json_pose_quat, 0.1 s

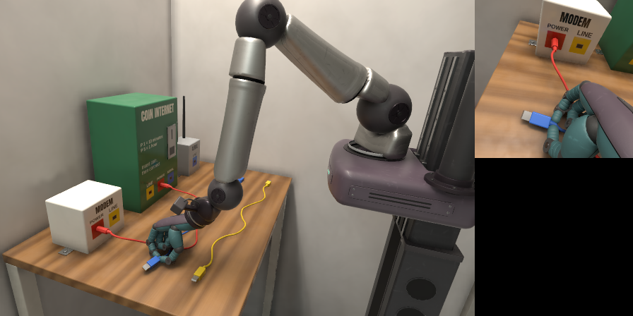R 499 278 -2, 11 36 -93, 95 -30 0, 0, tips 18 36 106, 20 52 106, 7 43 65, -10 41 58, -21 40 52. Camera 182 748 464, 27 -90 -34, -95 -31 6
{"arm": {"position": [0.499, 0.278, -0.002], "rotation": [0.113, -0.791, -0.581, -0.154], "gripper": 0.000, "thumb": [0.018, 0.036, 0.106], "index": [0.020, 0.052, 0.106], "middle": [0.007, 0.043, 0.065], "ring": [-0.010, 0.041, 0.058], "little": [-0.021, 0.040, 0.052]}}

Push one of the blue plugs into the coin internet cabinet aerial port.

{"arm": {"position": [0.503, 0.262, 0.033], "rotation": [0.115, -0.808, -0.555, -0.159], "thumb": [0.019, 0.045, 0.101], "index": [0.021, 0.046, 0.103], "middle": [0.007, 0.045, 0.063], "ring": [-0.010, 0.042, 0.056], "little": [-0.021, 0.041, 0.051]}}
